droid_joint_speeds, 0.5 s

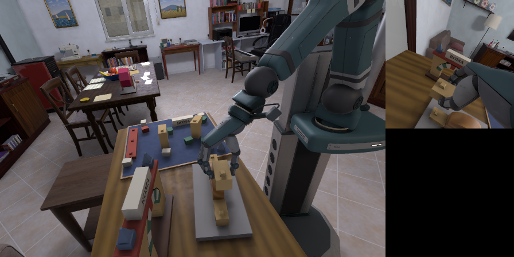R joints 61 10 116 13 32, 349 -461 242, 35 2 -94, 7 -100 0, 34, tips 16 21 124, 21 70 126, 4 70 125. Torso joints 636. Base. Camera 690 -496 589, -85 -6 -53, -1 100 -9

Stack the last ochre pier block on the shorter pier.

[0.01, 0.08, 0.07, -0.15, -0.01, 0.80, 0.000, 0.003, 0.000, 0.000, 0.000, 0.000, 0.000, 0.000, 0.000, 0.000, 0.000, 0.000, -0.003]
